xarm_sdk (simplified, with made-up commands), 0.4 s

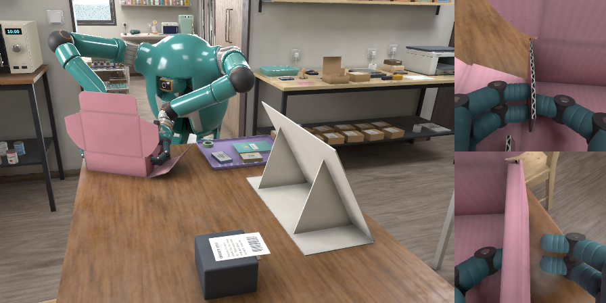R 583 -160 13, 65 0 -76, -2 -100 -2, 17, tips 0 -18 130, 12 17 131, -12 16 131. L 596 67 37, 83 -2 -56, -2 -100 1, 0, tips 0 8 129, 12 -7 131, -12 -6 131. Base. Camera 1648 544 545, -91 -18 -38, -20 98 2
right.set_servo_cartesian([582.6, -159.7, 12.6, -178.6, -40.2, -2.2])
right.set_gripper_position(117)
right.move_thumb(0.0, -17.8, 129.7)
right.move_index(11.5, 17.0, 130.9)
right.move_middle(-11.5, 16.4, 130.7)
left.set_servo_cartesian([596.2, 66.6, 36.7, 179.4, -55.9, -0.4])
left.set_gripper_position(0)
left.move_thumb(0.0, 8.5, 129.2)
left.move_index(11.5, -6.9, 131.3)
left.move_middle(-11.5, -6.3, 130.8)
base.move(0.0, 0.0, 0.0)

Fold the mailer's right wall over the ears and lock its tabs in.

right.set_servo_cartesian([582.9, -163.6, 6.5, -181.0, -43.4, -1.8])
right.set_gripper_position(96)
right.move_thumb(0.0, -14.8, 127.7)
right.move_index(11.5, 16.9, 130.9)
right.move_middle(-11.5, 16.2, 130.8)
left.set_servo_cartesian([595.0, 63.7, 35.3, 178.7, -53.2, -0.9])
left.move_thumb(0.0, -5.5, 118.2)
left.move_index(11.5, 7.8, 121.6)
left.move_middle(-11.5, 5.7, 123.7)
base.move(0.0, -0.1, 0.0)
